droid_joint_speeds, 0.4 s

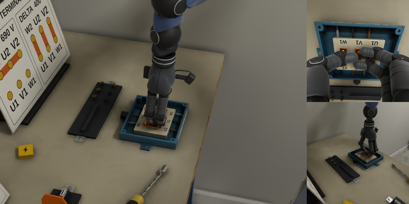R joints 107 40 -114 120 -71 3 53, 661 -187 832, 4 2 -100, -42 91 0, 0, tips 0 -11 159, 15 13 161, -15 1 156. Torso joints 592. Base. Camera -25 680 1718, 50 -62 -60, -77 -64 2

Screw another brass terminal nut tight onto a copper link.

[-0.06, -0.02, 0.09, 0.00, -0.14, -0.04, 1.78, 1.00, 0.000, 0.000, 0.000, 0.000, 0.000, 0.000, 0.000, 0.000, 0.000, 0.000, 0.000, 0.000, 0.000]
